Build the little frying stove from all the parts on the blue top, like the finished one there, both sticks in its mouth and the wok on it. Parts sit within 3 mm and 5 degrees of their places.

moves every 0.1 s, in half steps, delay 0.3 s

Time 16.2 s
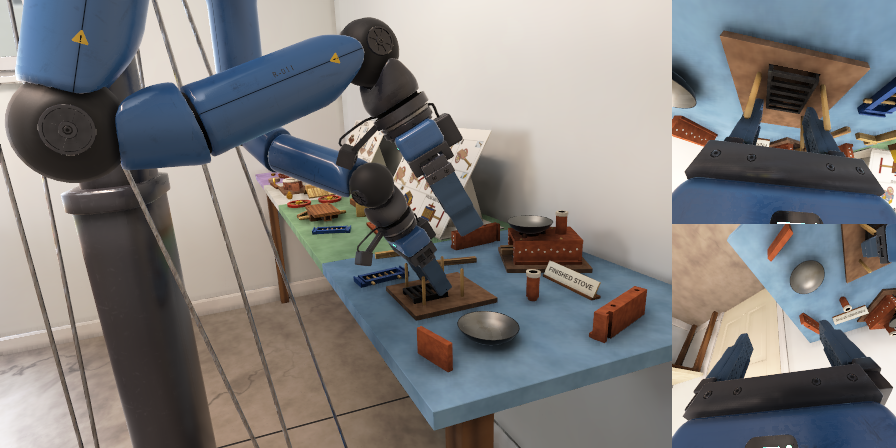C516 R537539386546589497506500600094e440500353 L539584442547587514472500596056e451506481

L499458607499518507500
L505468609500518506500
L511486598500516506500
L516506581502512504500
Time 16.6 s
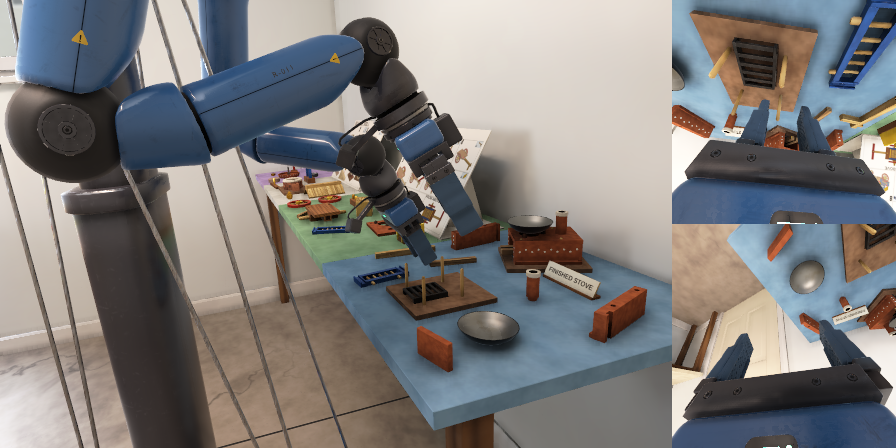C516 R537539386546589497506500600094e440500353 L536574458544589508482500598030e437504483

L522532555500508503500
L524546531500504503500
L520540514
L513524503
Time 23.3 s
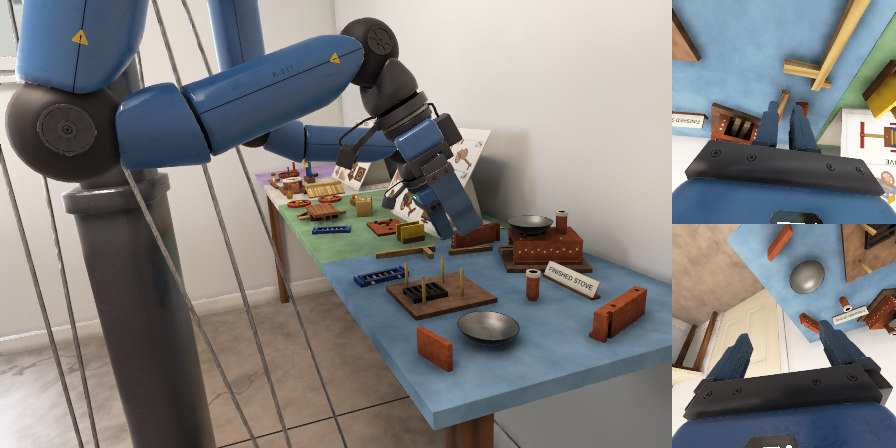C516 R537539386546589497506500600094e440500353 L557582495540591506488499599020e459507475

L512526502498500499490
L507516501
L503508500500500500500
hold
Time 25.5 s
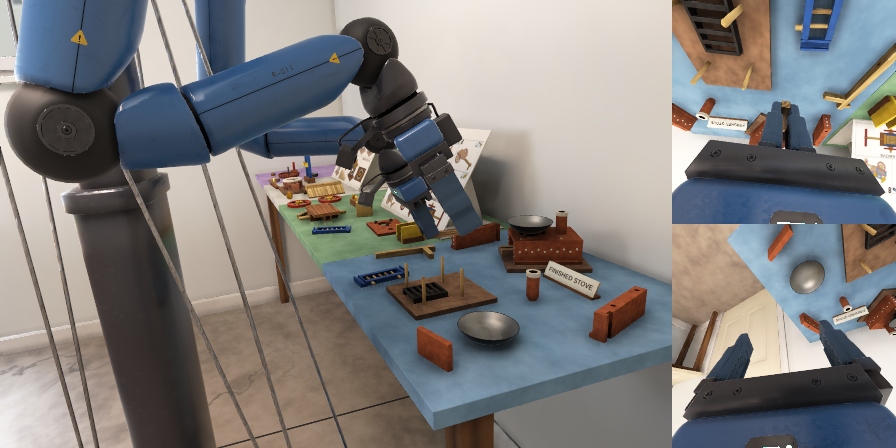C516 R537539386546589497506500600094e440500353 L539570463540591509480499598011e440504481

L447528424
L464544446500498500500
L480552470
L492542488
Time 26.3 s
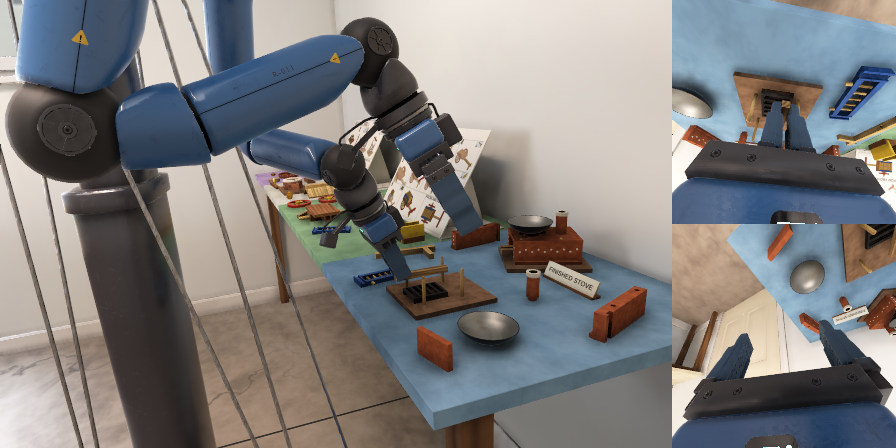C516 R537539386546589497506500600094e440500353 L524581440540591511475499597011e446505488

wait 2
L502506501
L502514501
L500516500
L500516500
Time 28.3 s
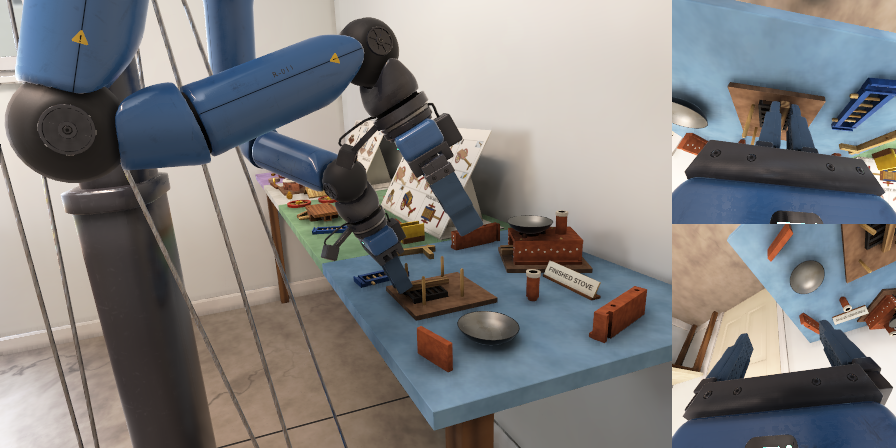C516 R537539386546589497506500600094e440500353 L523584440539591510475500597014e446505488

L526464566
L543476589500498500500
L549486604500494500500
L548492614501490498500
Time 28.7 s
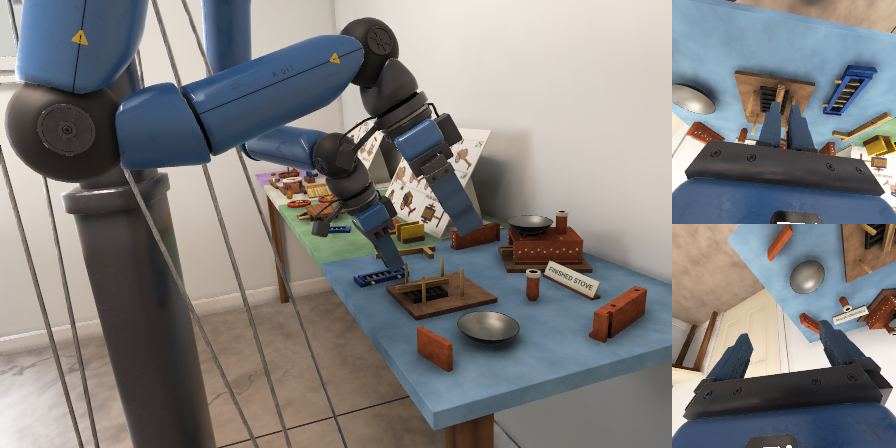C516 R537539386546589497506500600094e440500353 L522574445539592510476500597019e439503491

L544494618501486498500
L537494620501484498500
L531496622501482498500
L521498627501478498500
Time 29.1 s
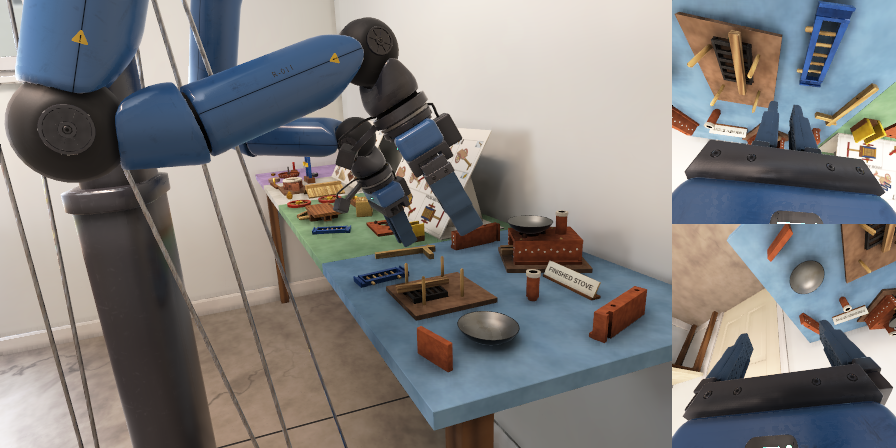C516 R537539386546589497506500600094e440500353 L532570468538592511471500596019e434503480

L511498630503478500500
L498498629503478500500
L487498627502476501500
L472496623502474501500
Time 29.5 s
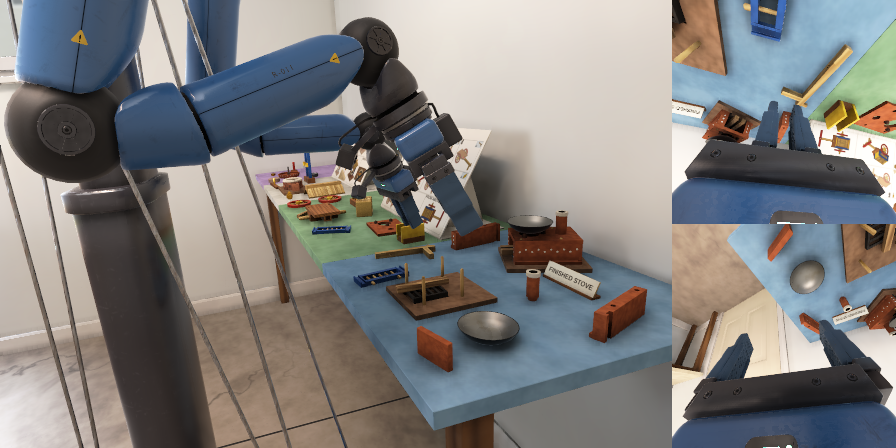C516 R537539386546589497506500600094e440500353 L538570495537591517457501590019e439504471

L461496621501474498500
L448498618503476500500
L440498614502476501500
L433498608502476501500
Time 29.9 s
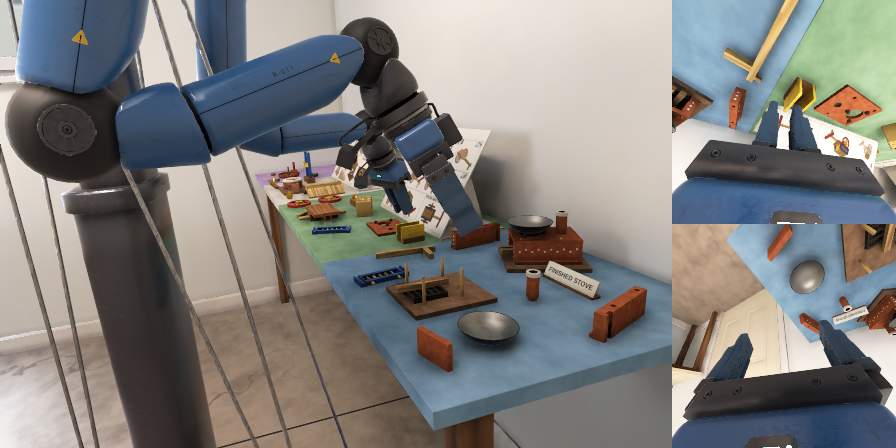C516 R537539386546589497506500600094e440500353 L533569522533592523442501582019e447505467

L425498604502476501500
L419500599502476501500
L413502597502478501500
L410502592500480500500
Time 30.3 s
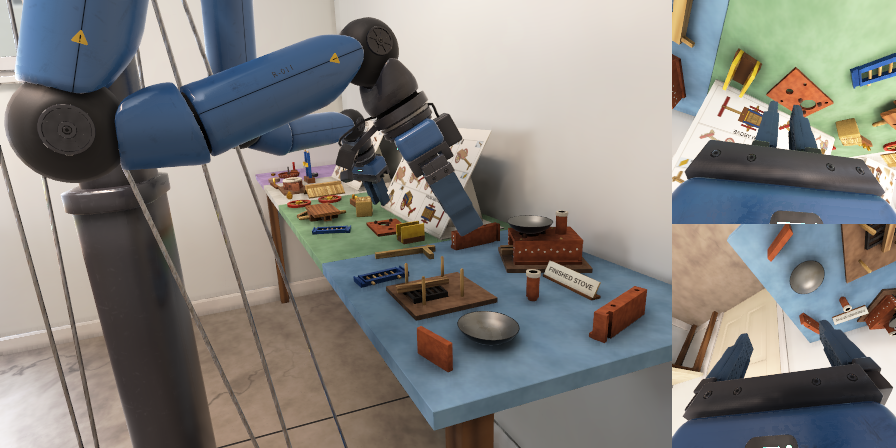C516 R537539386546589497506500600094e440500353 L520568546529591529429500570019e454506468

L408502590500480500500
L405504588500482503500
L405506585500486503500
L404508584502492501500
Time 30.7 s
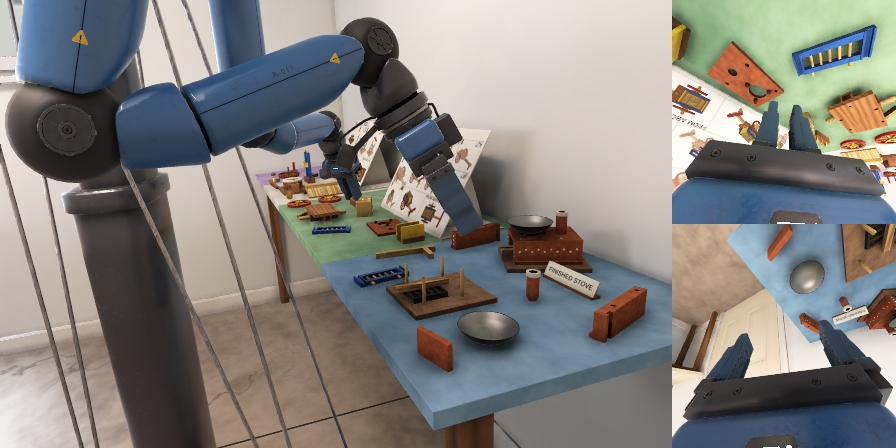C516 R537539386546589497506500600094e440500353 L501569566525591533419501558019e459507474

L403510581502496501500
L403510578
L406512575
L418514567
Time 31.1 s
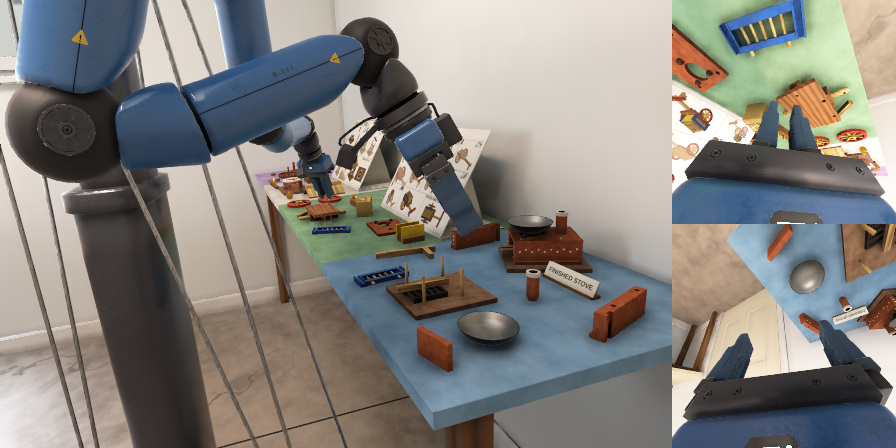C516 R537539386546589497506500600094e440500353 L480570585521591535414500552019e460506487

L434516557
L458522543
L480528530
L497528519
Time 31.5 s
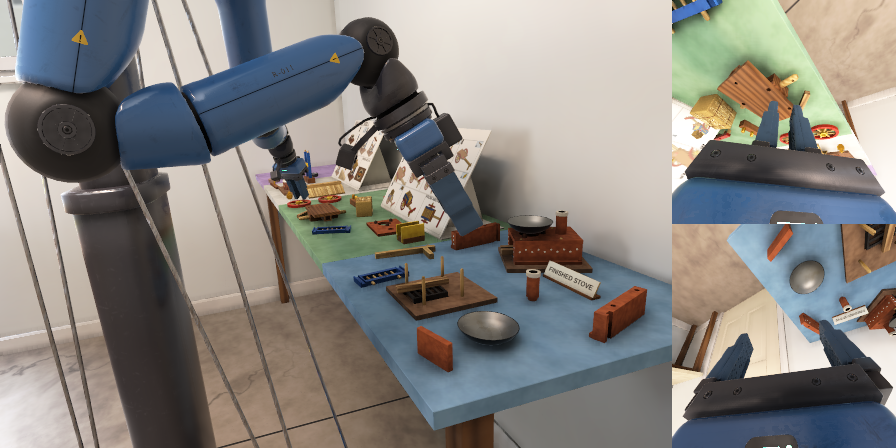C516 R537539386546589497506500600094e440500353 L461573600521591535414500551019e456502504

L502522510
L503512503
L502502501
hold
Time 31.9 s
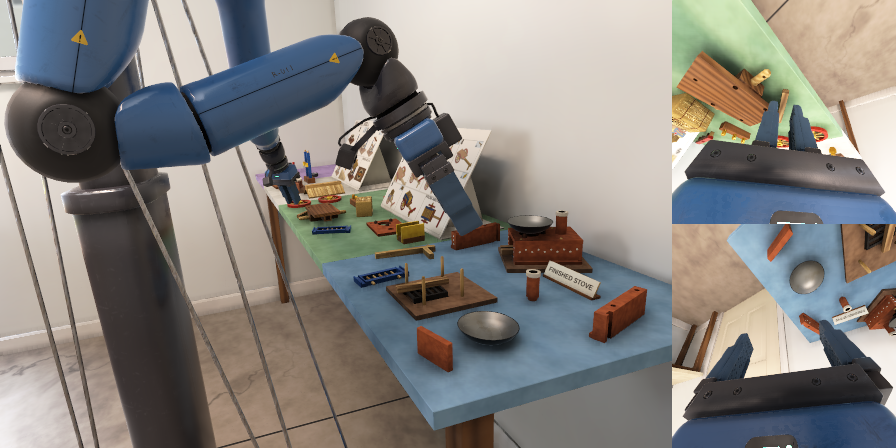C516 R537539386546589497506500600094e440500353 L458579606521591535414500551019e454499511

hold
hold
L504508508500498500500
L507518516
L509530518500498500500
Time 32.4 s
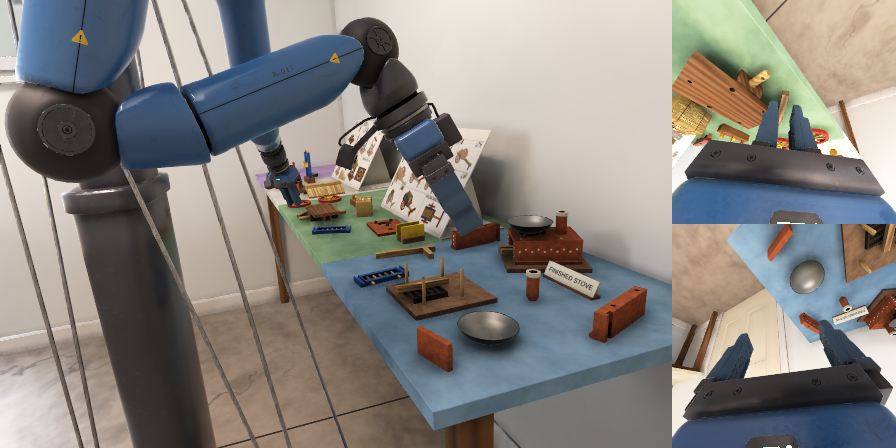C516 R537539386546589497506500600094e440500353 L458580607521591535414500551019e455499512

L509538518
L508536515
L505528512500500500490
L503516505
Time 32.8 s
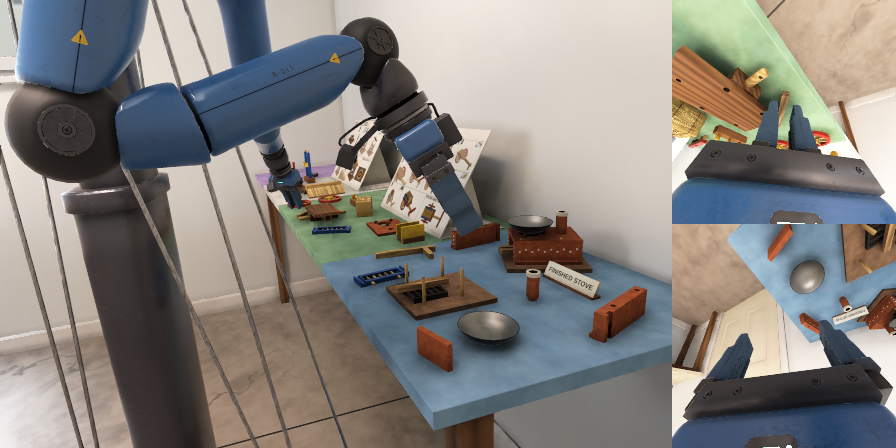C516 R537539386546589497506500600094e440500353 L459585610520591535413500550019e455495519

L503506503
L502502501
L500500500
hold
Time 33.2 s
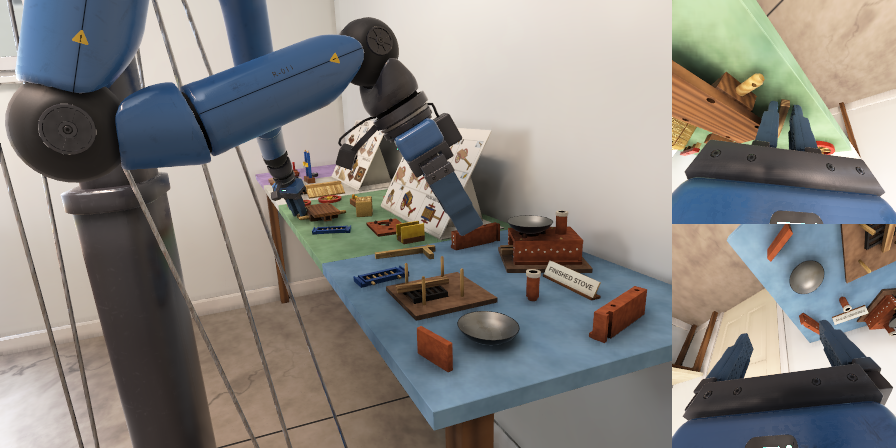C516 R537539386546589497506500600094e440500353 L461591612520591535413500550013e454491526

hold
hold
hold
L500484500
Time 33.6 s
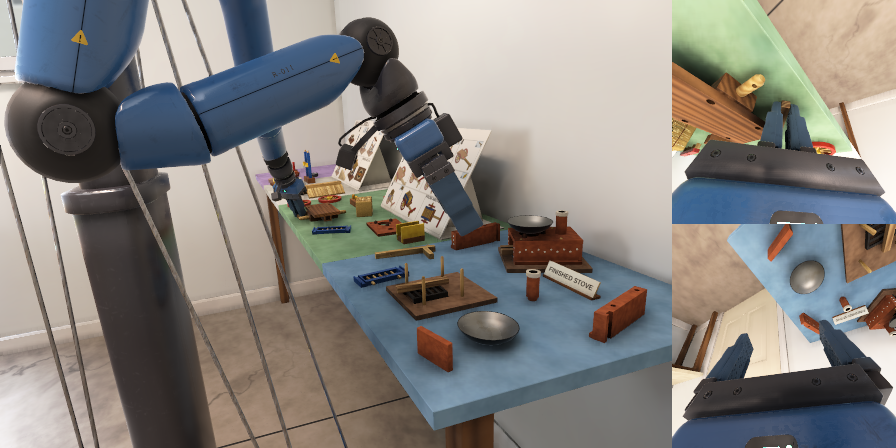C516 R537539386546589497506500600094e440500353 L461591612520591535413500550011e454491527

L500468500
L500452500
L503442500
L510436501
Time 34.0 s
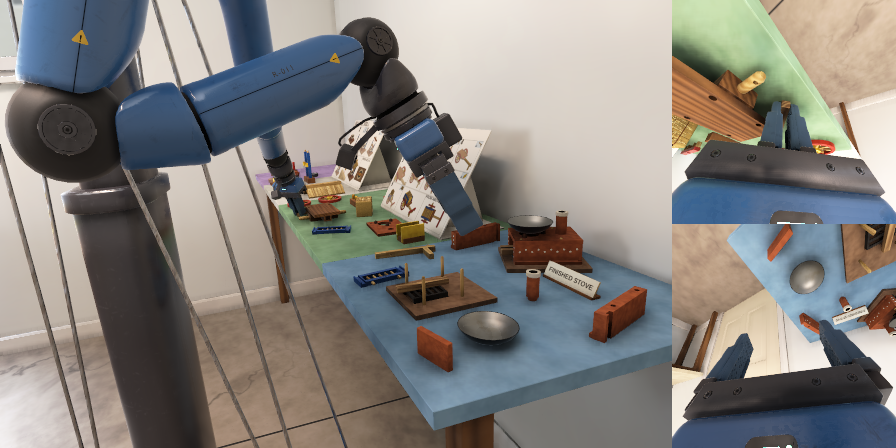C516 R537539386546589497506500600094e440500353 L461587612520591535413500550011e455493523

L523434501498502499500
L553432493496506499500
L582430480493510499500
L596436460493514499500
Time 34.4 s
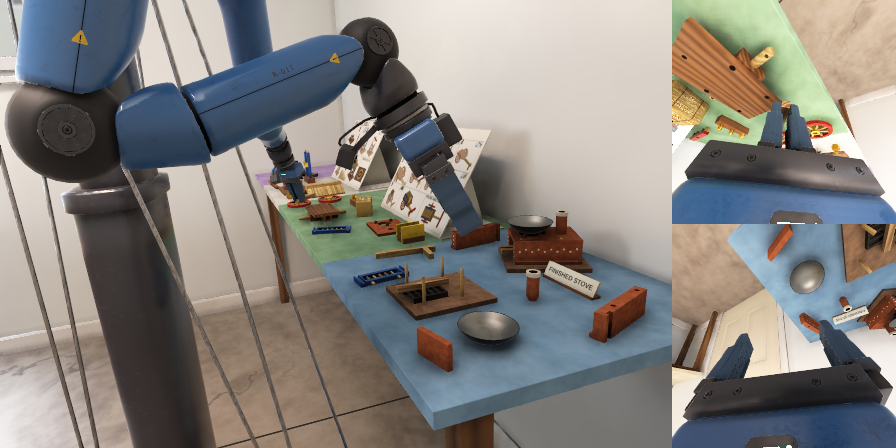C516 R537539386546589497506500600094e440500353 L463574612521591535414500550011e456497515

L598442446493516499500
L593450429490516499500
L588456417492516501500
L580462408492516501500
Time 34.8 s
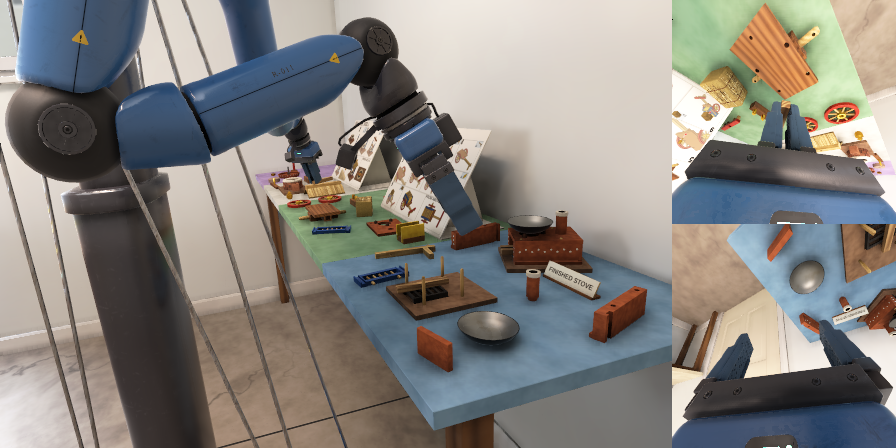C516 R537539386546589497507500600094e440500353 L482560604523593528419503558011e462500508

L575466401490518502500
L569470396492518504500
L563476391493518505500
L557478386495518506500
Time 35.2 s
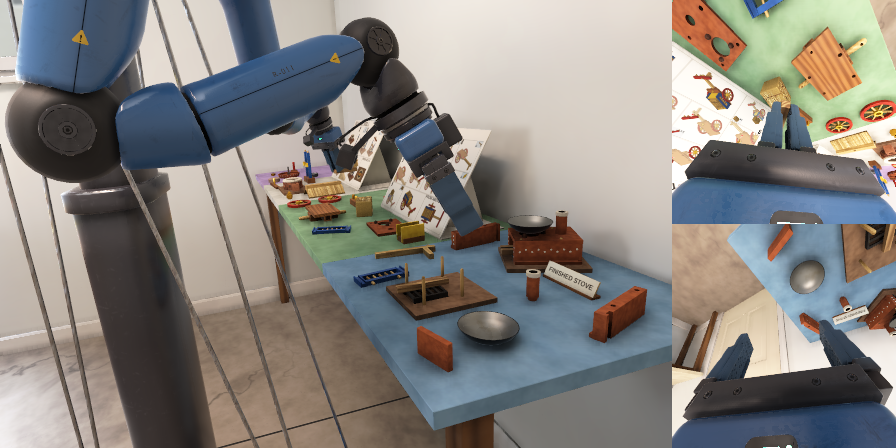C516 R537539386546589497507500600094e440500353 L500550585525595519426505567011e465504497

L551480383496516505500
L547484382496516505500
L541486380499516504500
L536490379500516503500
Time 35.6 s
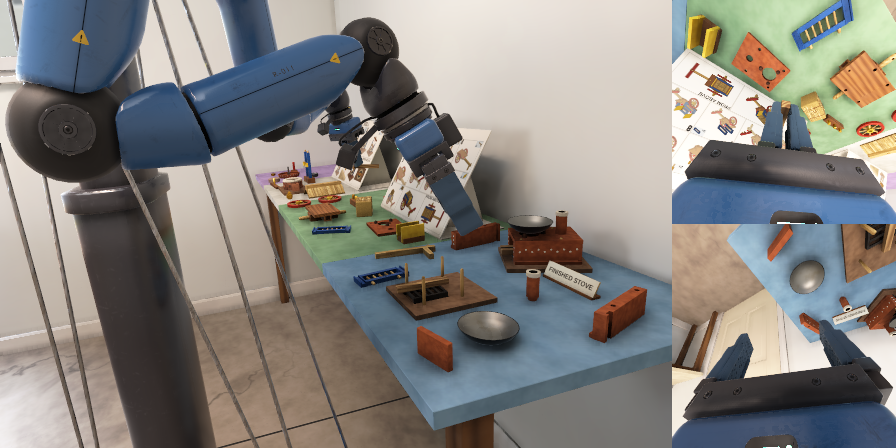C516 R537539386546589497507500600094e440500353 L512545560522597514435504576011e463506483

L533492379502516504500
L529494378502516504500
L526496376503514503500
L523500376504514498500
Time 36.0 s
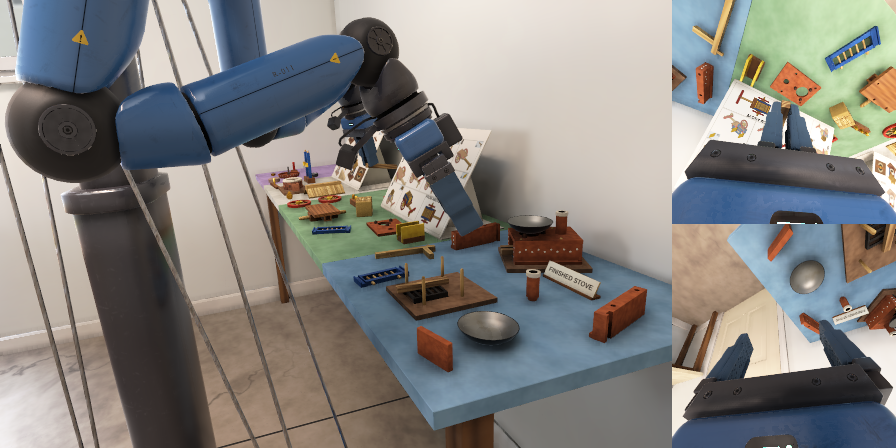C516 R537539386546589497507500600094e440500353 L520542534520597512444501583011e456507472

L522504375505514497500
L517506374504512495500
L515508374504512495500
L512514374502512494500
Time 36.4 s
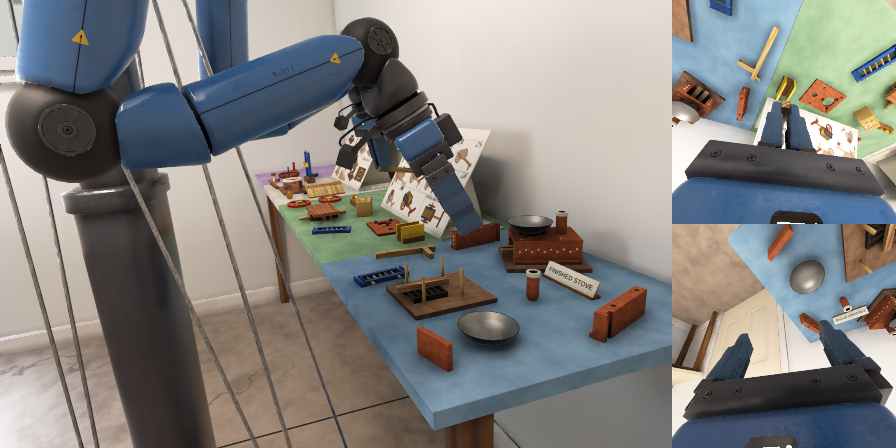C516 R537539386546589497506500600094e440500353 L525542507521597514452497588011e442505468

L509518374502510491500
L506522375502510491500
L503528375501510490500
L499534377499510492500
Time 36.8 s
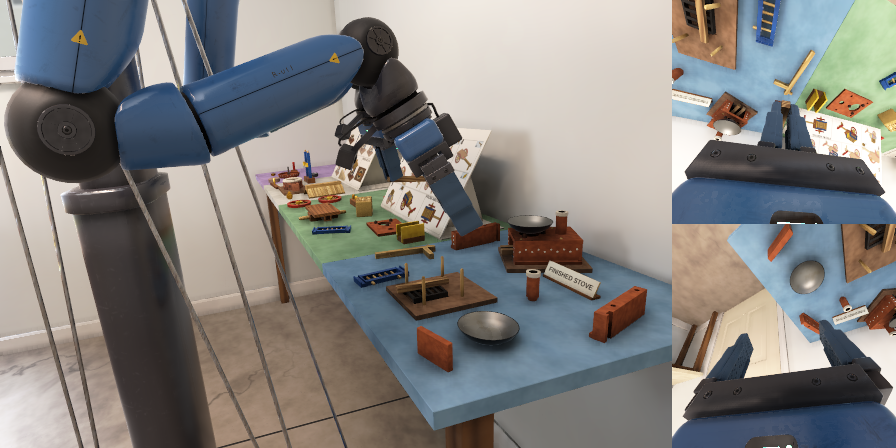C516 R537539386546589497506500600094e440500353 L528544480526595516459496591011e434503477

L496544377499508492500
L494556383498508490500
L491568393496508492500
L489586417497504495500
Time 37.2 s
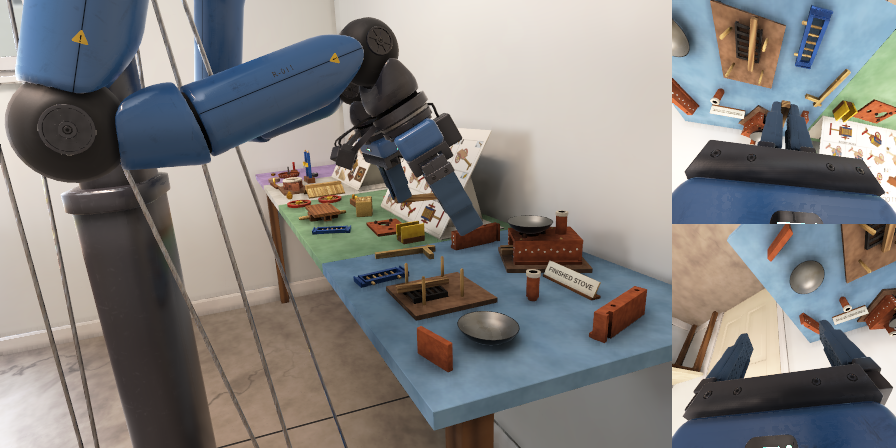C516 R537539386546589497506500600094e440500353 L528551454534593516464497593011e440504487

L491598443497502497500
L494592469
L498578490
L498556499
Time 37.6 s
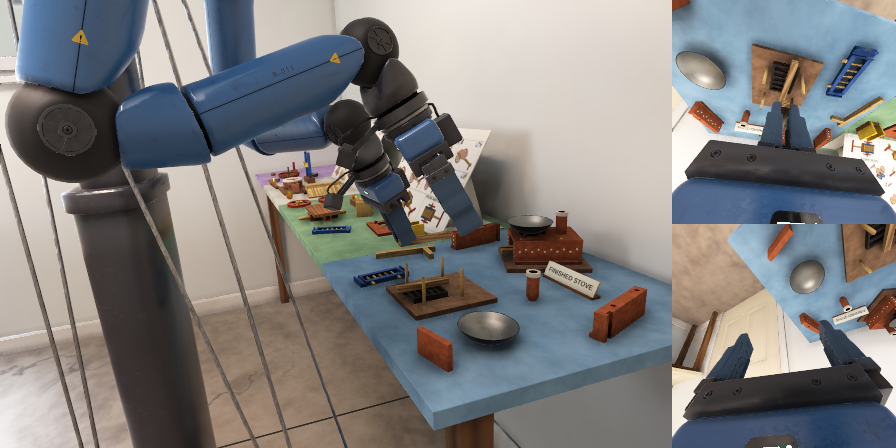C516 R537539386546589497506500600094e440500353 L526568436539591514467499594011e449505486

L500532500
L500514500
hold
hold
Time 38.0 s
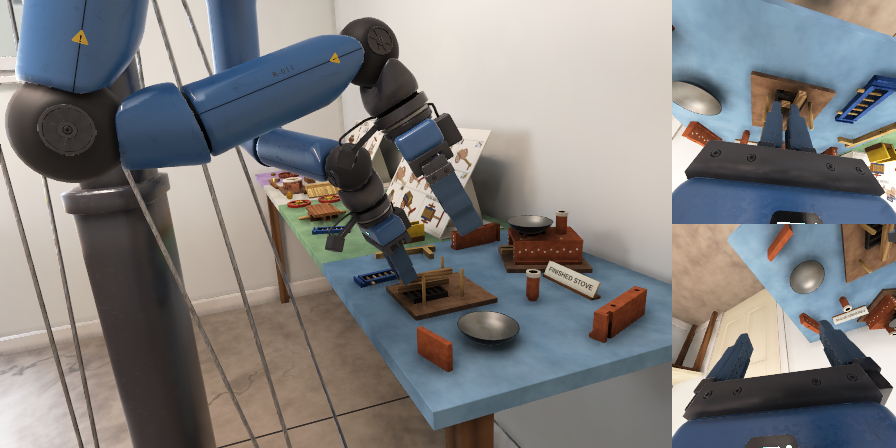C516 R537539386546589497506500600094e440500353 L525580435539591513467500595011e451506484

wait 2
L501504496
L501510493
L500516494
L498518499
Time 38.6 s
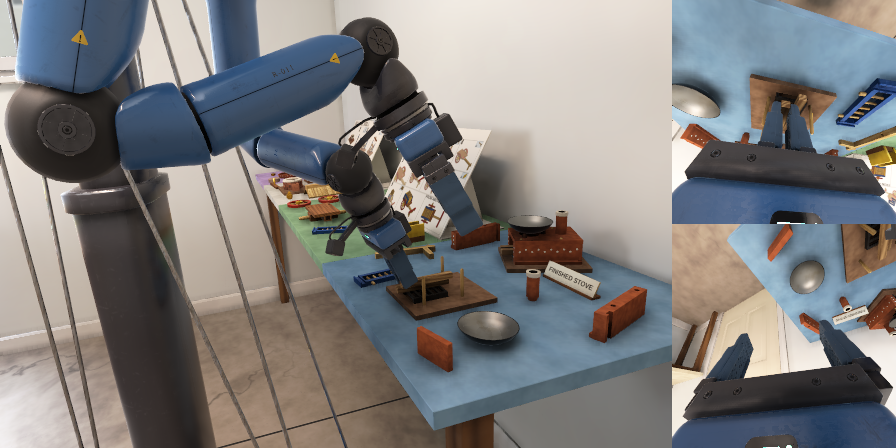C516 R537539386546589497506500600094e440500353 L525581435538591513467500595011e451506484

L499514502
L499510502
L500506503
L500504503500500500503
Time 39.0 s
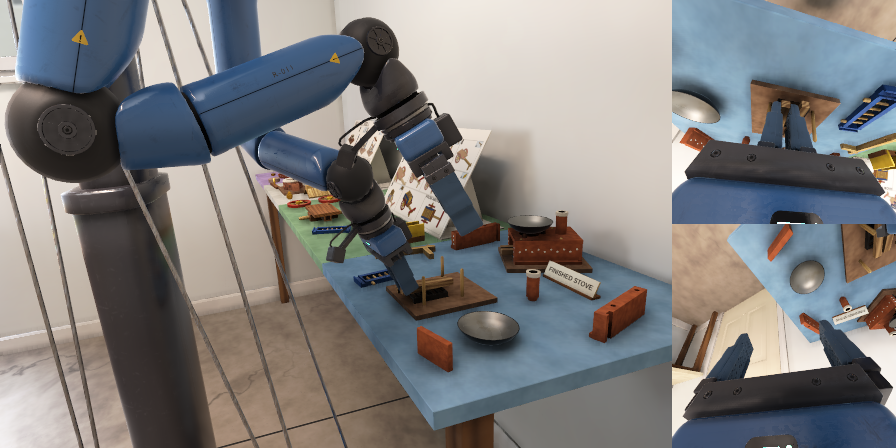C516 R537539386546589497506500600094e440500353 L525584434538591513468500595011e452506483

hold
hold
hold
hold
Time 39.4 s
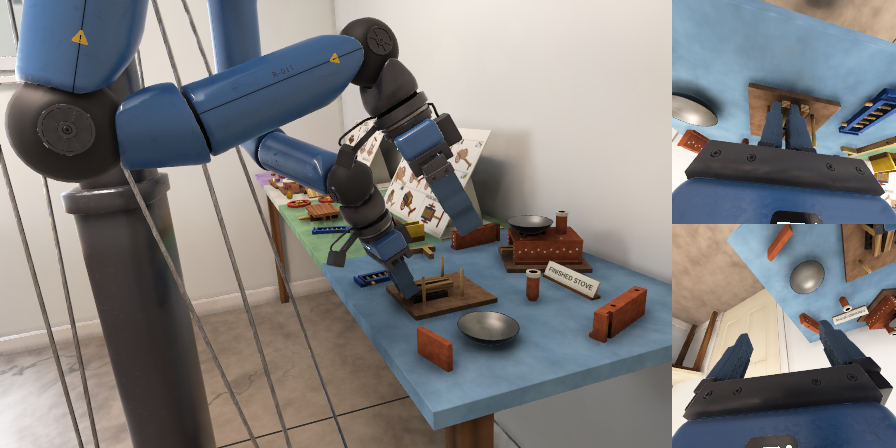C516 R537539386546589497506500600094e440500353 L525586434539591513468500595011e452506483

hold
hold
L494484498
L488468498
L491452511
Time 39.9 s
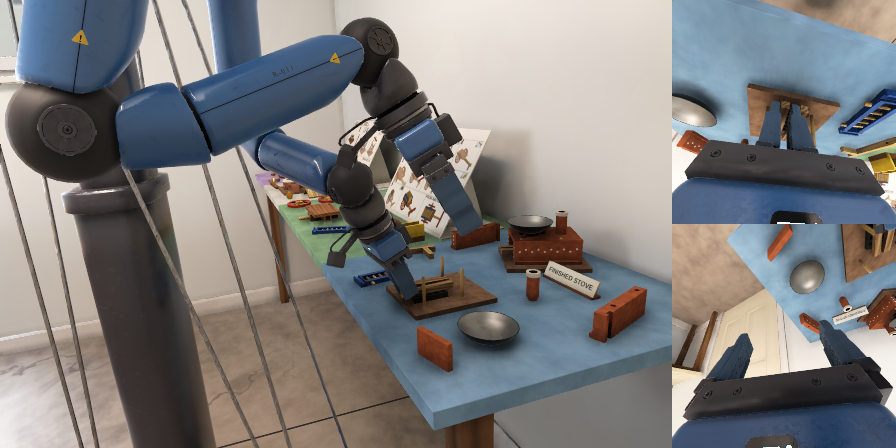C516 R537539386546589497506500600094e440500353 L525586434538591513468500595014e452506483

L501440530501500498522
L524442559
L547452587501500496500
L560464603
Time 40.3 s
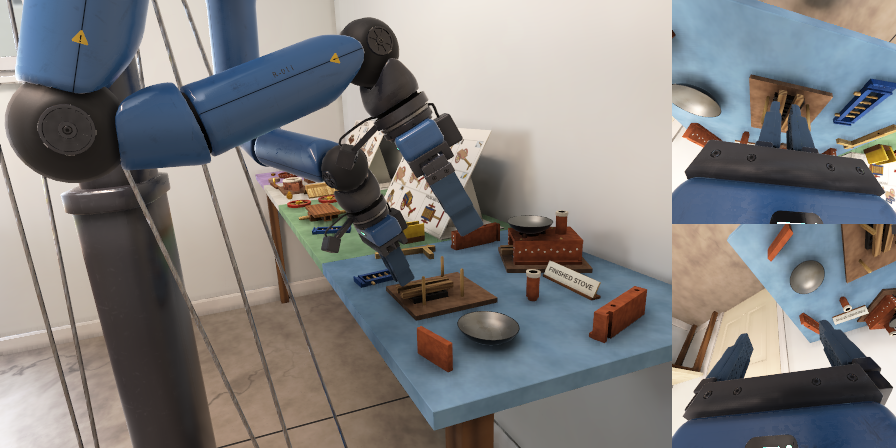C516 R537539386546589497506500600094e440500353 L524576437539591513468500595014e448505487

L565474607502498494500
L569480608
L571484609504500495500
L573486609504500493500
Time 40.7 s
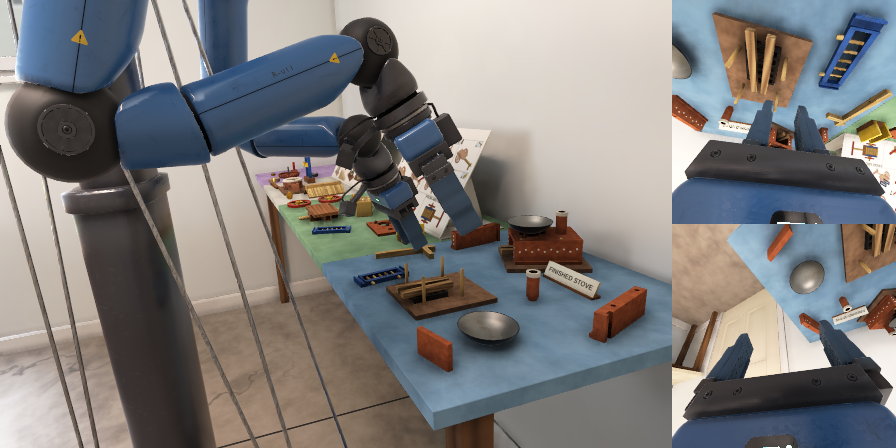C516 R537539386546589497506500600094e440500353 L536568458541590513467501594036e440504484

L573492609504498493500
L573498609504498495500
L575504607504498495500
L575514600
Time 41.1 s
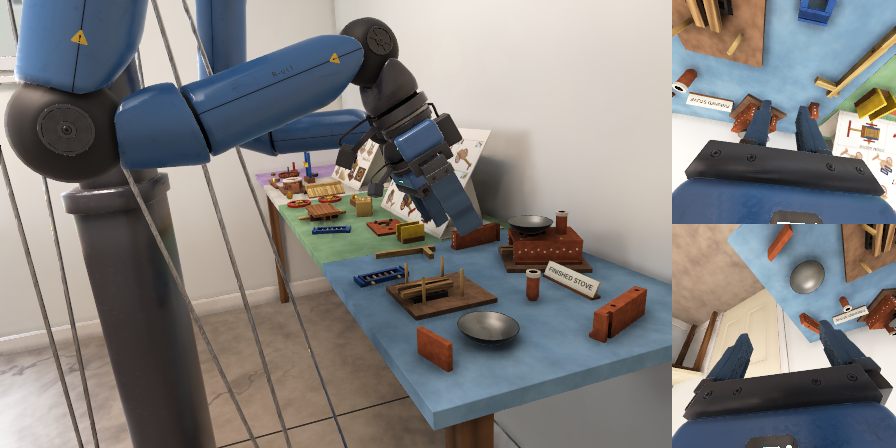C516 R537539386546589497506500600094e440500353 L551565481544588515467501594036e445506476

L570524590503498497500
L560536569
L545542543501500498500
L529536522
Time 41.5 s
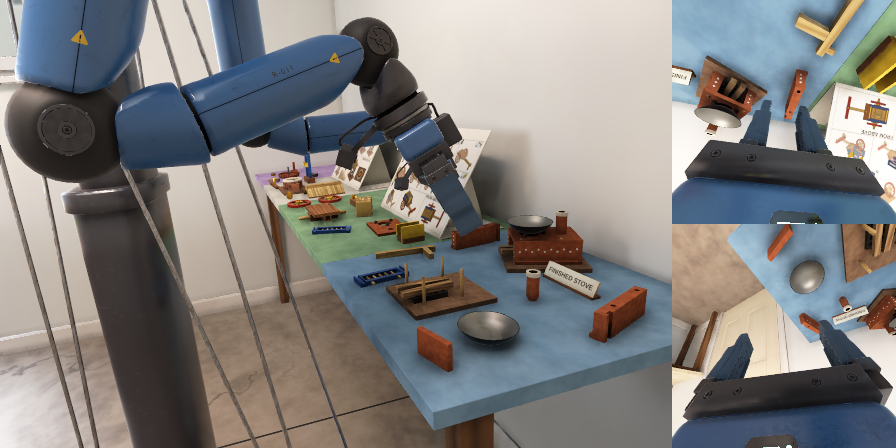C516 R537539386546589497506500600094e440500353 L567568502546587516466500594036e462507476

L516524509501500498500
L507510501
hold
L500500500
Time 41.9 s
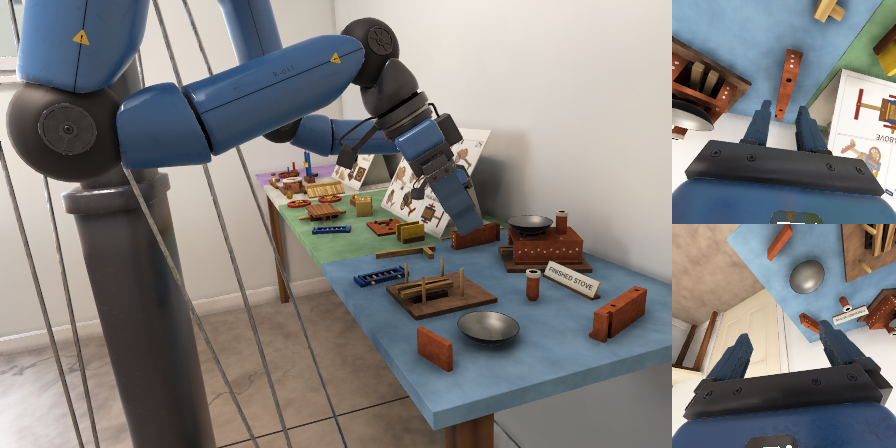C516 R537539386546589497506500600094e440500353 L574576508547587517466500594036e471506478

hold
hold
L506508502
L512518502
L516526503
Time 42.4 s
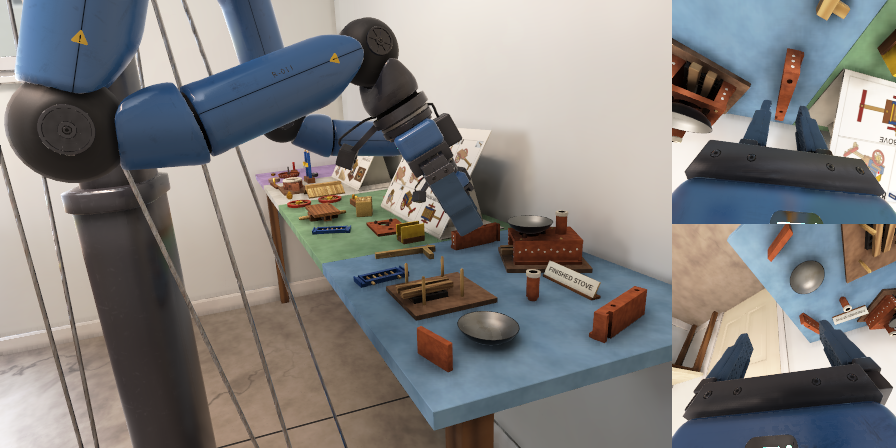C516 R537539386546589497506500600094e440500353 L574576508547587517466500594036e471506478

L516530506
L515526507
L512518505500500500473
L507512501
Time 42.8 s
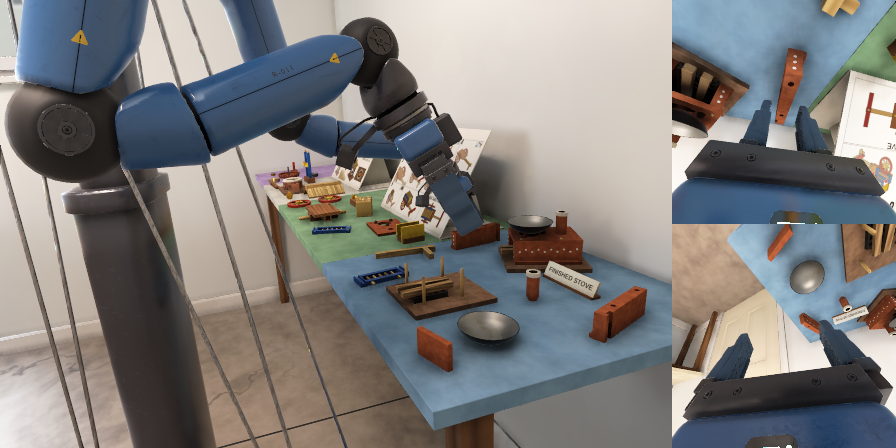C516 R537539386546589497506500600094e440500353 L576581509547587517466500594036e476505480

L503506500
L500502500
hold
hold
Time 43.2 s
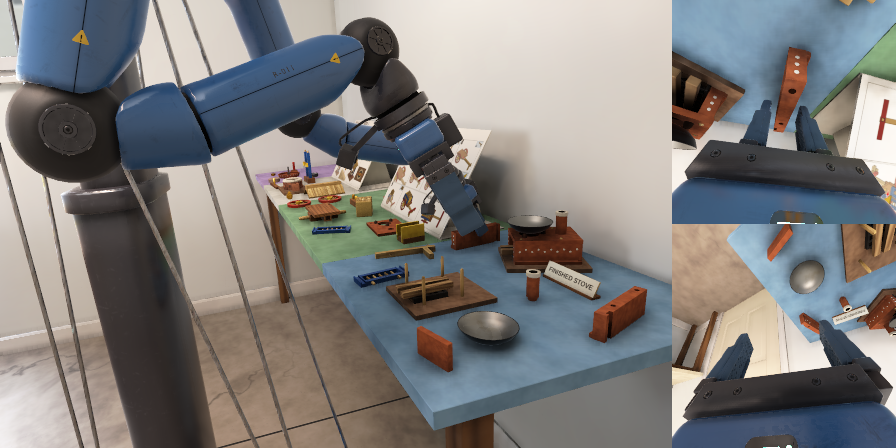C516 R537539386546589497506500600094e440500353 L579584510547587517466500594035e480504481

hold
hold
L500486500
L498470496
L485458477
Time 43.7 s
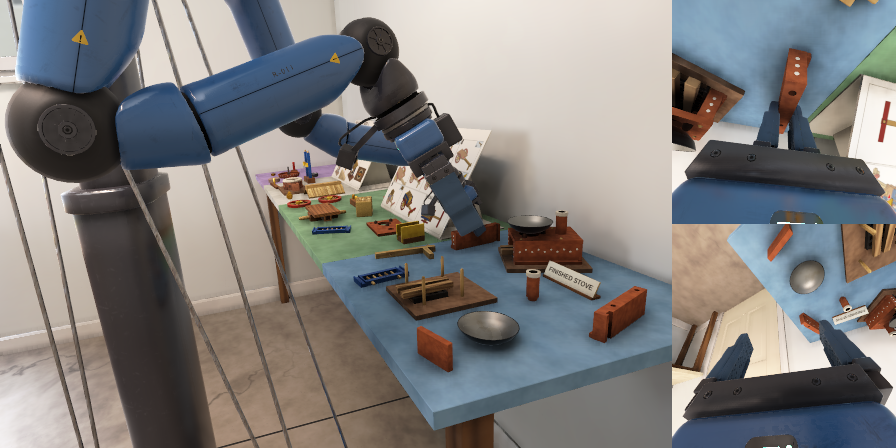C516 R537539386546589497506500600094e440500353 L579585510547587517466500594017e480504481

L468454455
L453454432500502500500
L443456416500504500500
L438460409
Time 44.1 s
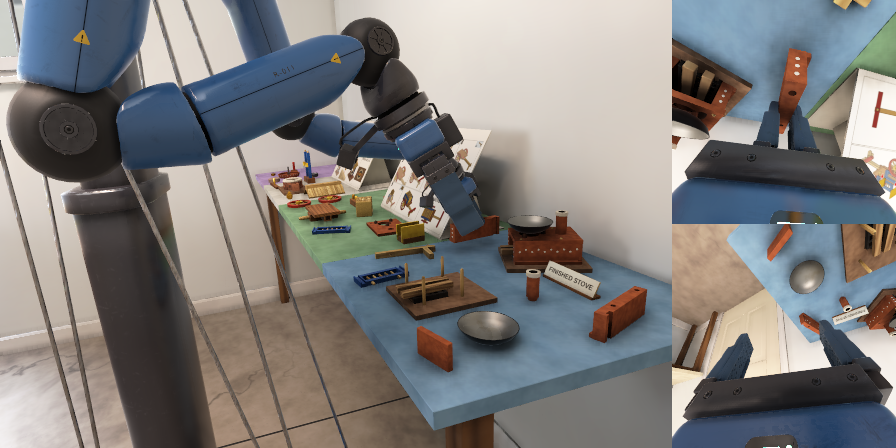C516 R538539386546589497506500600094e440500353 L576577505547587517466500594017e472506478

L439466407500504500500
L439470407
L438474406498504499500
L436476405498504499500
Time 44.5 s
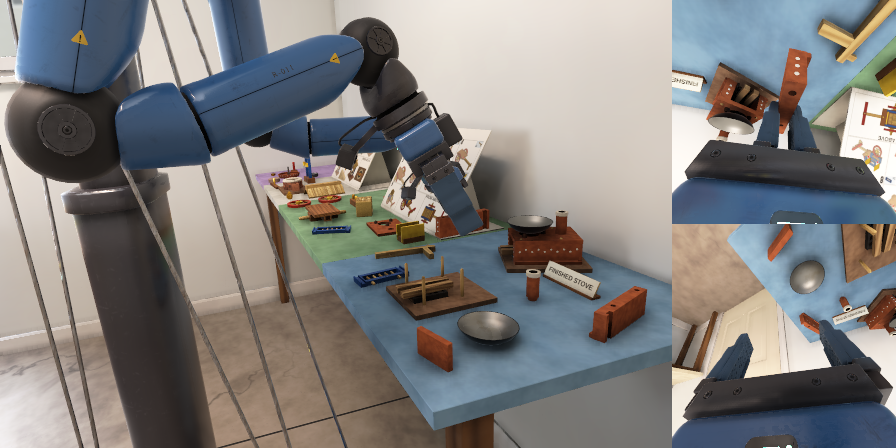C516 R537539386546589497506500600094e440500353 L563568486547587516468500595017e456507475

L436480405499504502500
L441486411499504502500
L449496423
L462510442500502500500
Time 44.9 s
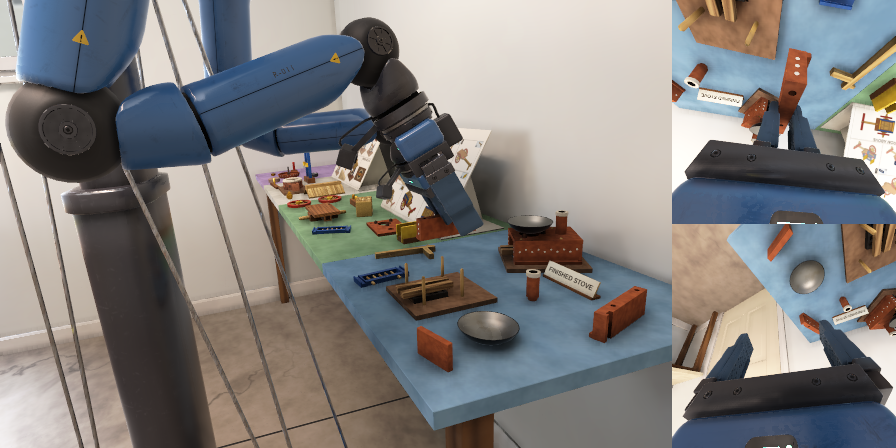C516 R537539386546589497506500600094e440500353 L549562465548587515471500596017e444505479

L477522462
L488526480
L496522492
L500512497
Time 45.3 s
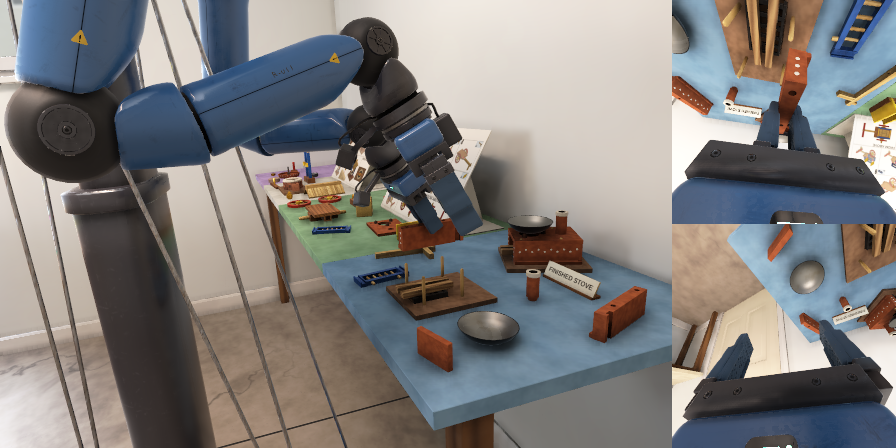C516 R537539386546589497506500600094e440500353 L540564452548587514472500596017e443505484

L500502500
hold
hold
hold
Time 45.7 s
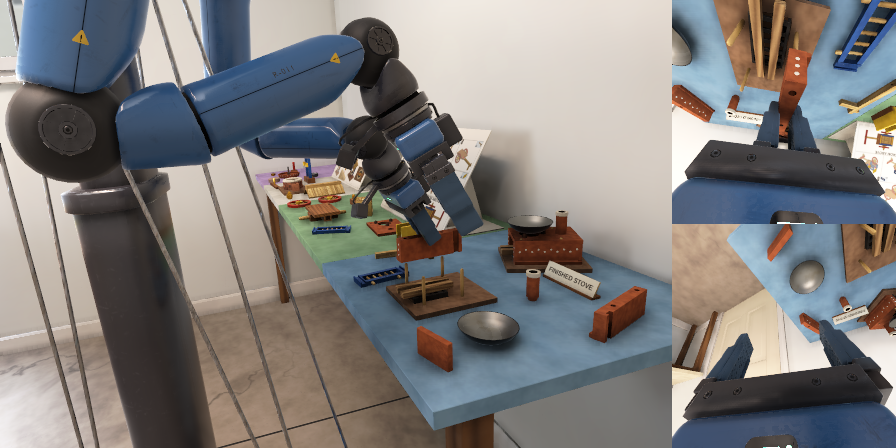C516 R537539386546589497506500600094e440500353 L540567451548587514472500596017e444505484

L500500500
L500502500
L500504500
L500506500
L500506500
L500508500
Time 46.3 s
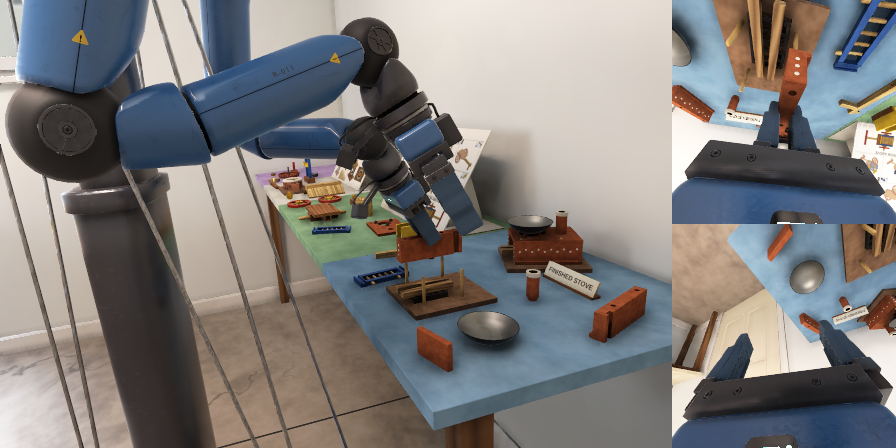C516 R537539386546589497506500600094e440500353 L540568452548587514472500596017e444505484

L498508499
L500498500
hold
L500496500
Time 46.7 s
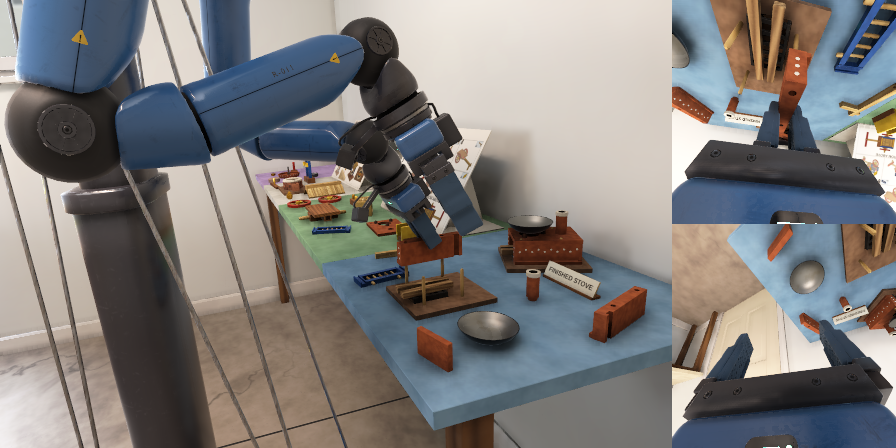C516 R537539386546589497506500600094e440500353 L539570451548587514472500596017e444505484

hold
hold
hold
L498492499
L500486500
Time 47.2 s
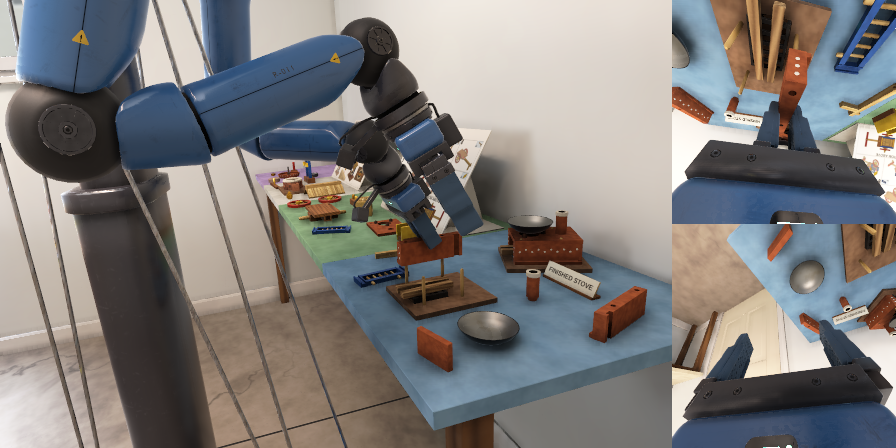C516 R537539386546589497506500600094e440500353 L540569451548587514472500596017e444505484

L500488500
hold
hold
hold
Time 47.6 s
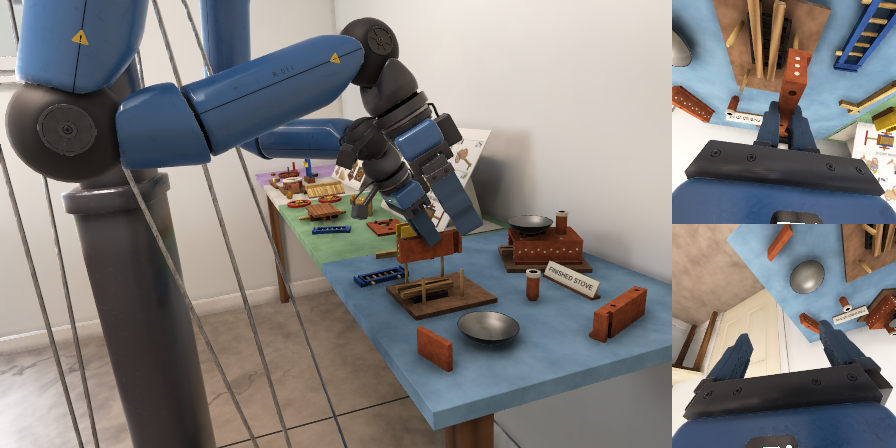C516 R537539386546589497506500600094e440500353 L540567451548587514472500596017e444505484

hold
L500500500
L500502500498500499500
L500504500
L500506500
L500506500
L500508500
